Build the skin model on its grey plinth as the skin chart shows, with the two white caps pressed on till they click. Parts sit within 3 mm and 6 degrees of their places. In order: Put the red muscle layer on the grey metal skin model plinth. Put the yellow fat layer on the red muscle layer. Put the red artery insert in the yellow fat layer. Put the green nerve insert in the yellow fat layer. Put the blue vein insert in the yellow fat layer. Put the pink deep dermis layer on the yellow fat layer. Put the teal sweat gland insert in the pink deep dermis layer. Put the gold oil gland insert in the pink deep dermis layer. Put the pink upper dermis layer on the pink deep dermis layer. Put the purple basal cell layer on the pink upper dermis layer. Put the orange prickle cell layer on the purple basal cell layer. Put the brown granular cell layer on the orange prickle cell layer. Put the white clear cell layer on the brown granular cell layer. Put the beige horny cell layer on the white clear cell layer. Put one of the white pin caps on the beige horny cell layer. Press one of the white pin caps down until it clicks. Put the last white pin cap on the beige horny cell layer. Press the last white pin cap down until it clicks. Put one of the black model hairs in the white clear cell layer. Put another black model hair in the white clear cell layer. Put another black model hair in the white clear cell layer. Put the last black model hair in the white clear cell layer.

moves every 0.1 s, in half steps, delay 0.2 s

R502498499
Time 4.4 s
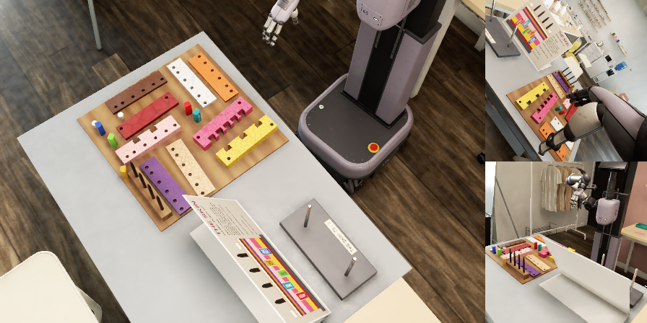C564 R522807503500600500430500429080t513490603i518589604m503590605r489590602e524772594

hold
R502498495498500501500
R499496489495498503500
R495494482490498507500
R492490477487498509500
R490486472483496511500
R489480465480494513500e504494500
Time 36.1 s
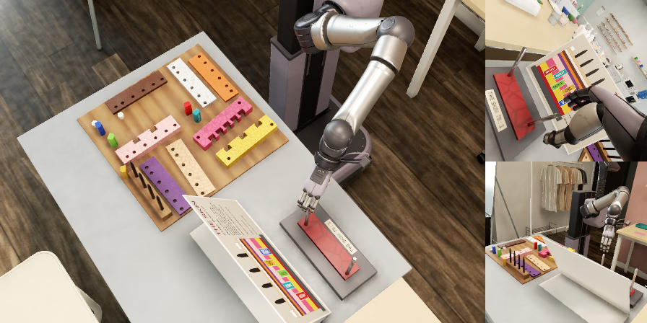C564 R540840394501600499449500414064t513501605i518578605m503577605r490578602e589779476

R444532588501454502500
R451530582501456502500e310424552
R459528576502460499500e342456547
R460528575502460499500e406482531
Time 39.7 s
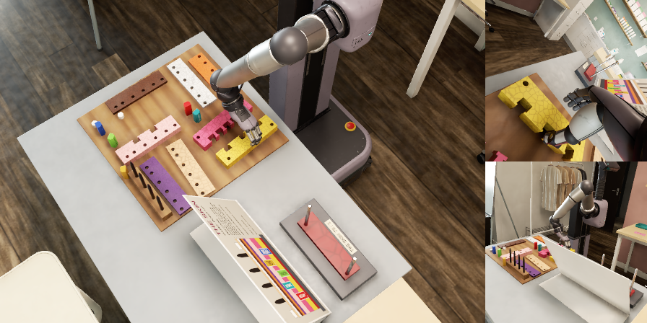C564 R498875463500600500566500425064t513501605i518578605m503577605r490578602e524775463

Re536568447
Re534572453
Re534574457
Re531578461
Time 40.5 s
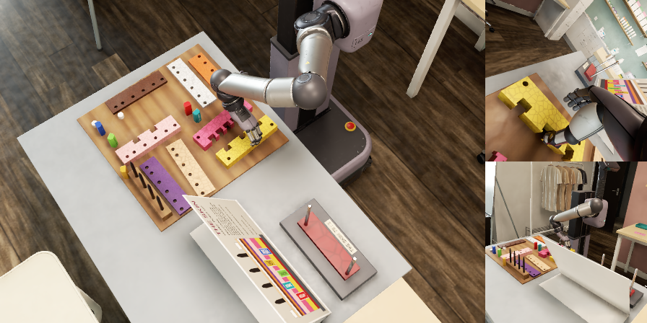C564 R498875463500600500566500425064t513501605i518578605m503577605r490578602e537798446

Re517576489
hold
hold
hold
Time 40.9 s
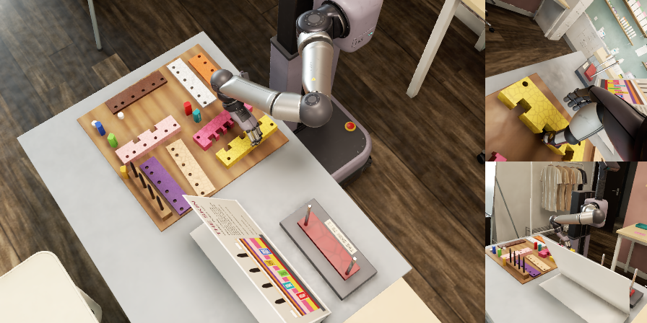C564 R498875463500600500566500425064t513501605i518578605m503577605r490578602e541813443

hold
R505516504e494492501
R505532506e486480503
R505544506e478472505
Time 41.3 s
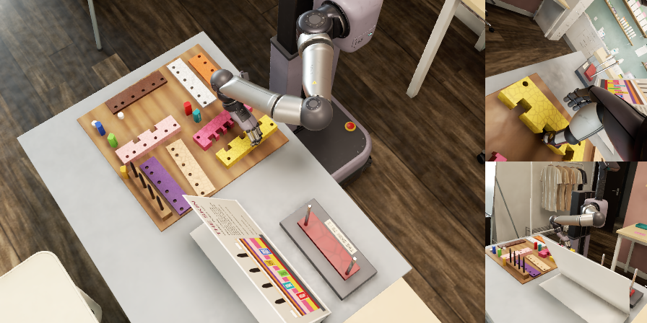C564 R498875463500600500566500425064t513501605i518578605m503577605r490578602e542815442

R505542504e476472506
R504538503e478482505
R503534501
R503522501
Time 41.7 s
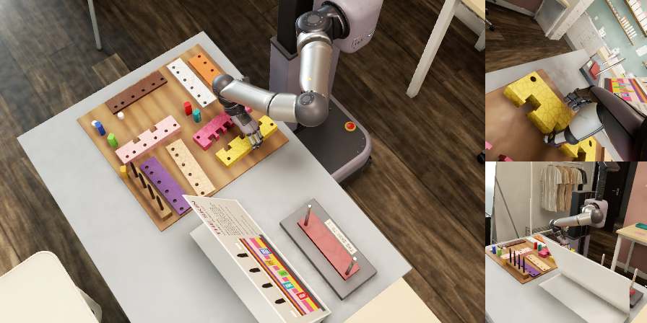C564 R499883463500600500566500425064t513501605i518578605m503577605r490578602e539812443

hold
hold
R501498502500502500500t500504500i500496500m501496500r500495500
Rt500508500i500493500m500492500r500493500
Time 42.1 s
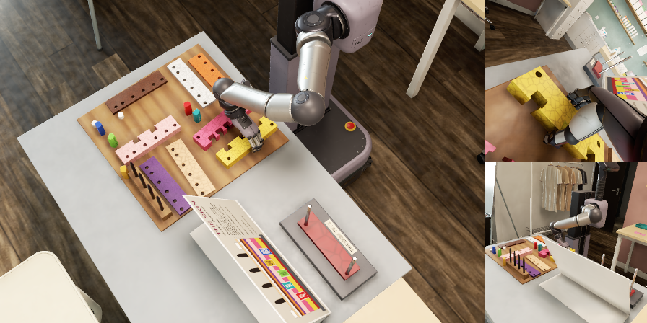C564 R499887463500600500566500425064t513501605i518578605m503577605r490578602e536811443

Rt500508500i499495500m500497500
Rt500502500i500497500m500498500
Rt500499500i500495500r500499500
hold
Rt500510500m500497500r500499500
Rt501524497i499491499m500494499r500497500
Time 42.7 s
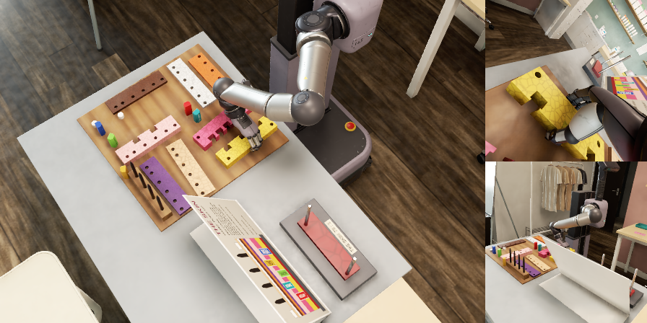C564 R499887463500600500566500424053t513505605i518571605m503572605r490572602e536811443

Rt502534493i499484498m500491499r500495500
hold
Rt502532492i500481497m500489498
hold
Rt502530493i500482497
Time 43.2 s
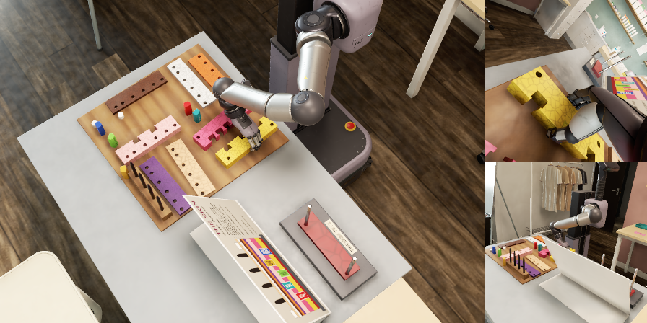C564 R499887463500600500566500425049t513509605i518571605m503571605r489571602e536811443

Rt502528494i500483498m501491498
Rt501525496i500485499m501492499r500496500
Rt501522496i500487499
Rt500520497i499488499m500493499
Rr500497500
hold
R501500502t501522497
Rt501524496i500486499
Rt501526495i500485498m500492498r501496500
Rt501527495m500491499
Ri500484498
Ri500485498
R501482502t501526495e501486502
R503452501e505460506
R506416499e516424514
R509384495e529398525
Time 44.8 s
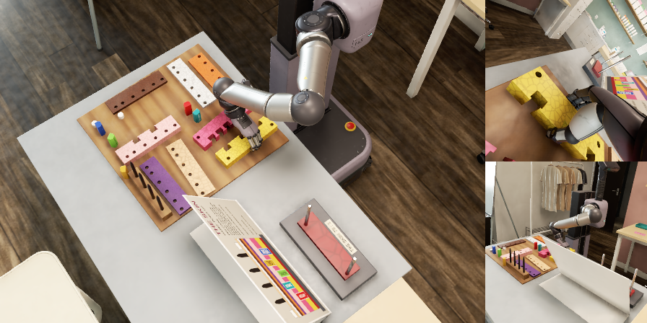C564 R499886463500600500566500424049t513508605i518570605m503571605r490571602e536810444

R514370488t501525496i499487499m501493499e543382539
R521364480t501524496e561392543
R530376471500504500500
R540392463500512500500t500524496
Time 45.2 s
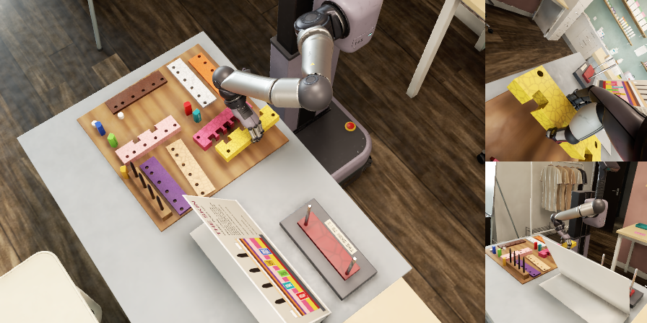C564 R500869462500600500566500425049t513508605i518570605m503571606r490571602e541795447

R544416459500522500500
R547436455500534500500
R548454454500540500500e598510523
R553466450499544503500
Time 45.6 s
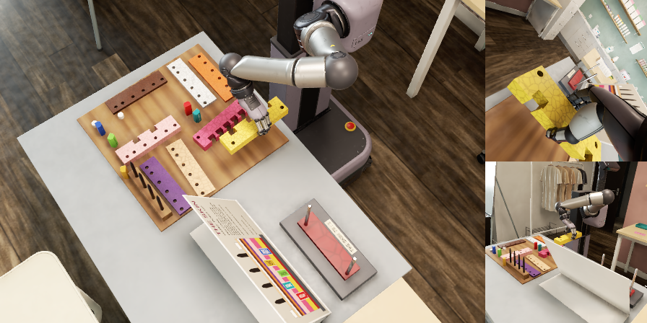C564 R506849456500600500561501420049t513508605i517570605m504571606r490571602e556783454

R560476442499546503500
R567482433499546503500
R570488427500546500500e612552550
R568488424498546501500e603560554
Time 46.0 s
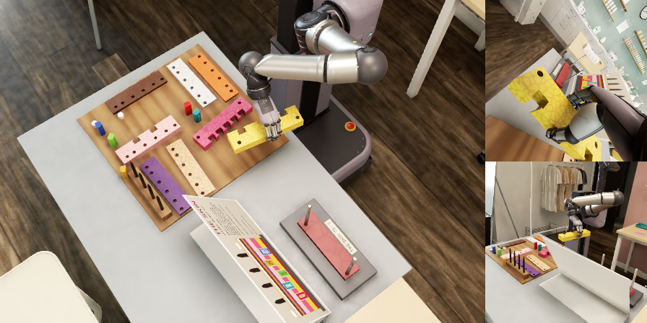C564 R514843447498600501538502408049t513508605i517570605m504571606r490571602e575786459

R566490420499546503500e591562556
R563490417499546503500e576556555
R559490415498546501500e560578536
R556490414498546501500e543618513
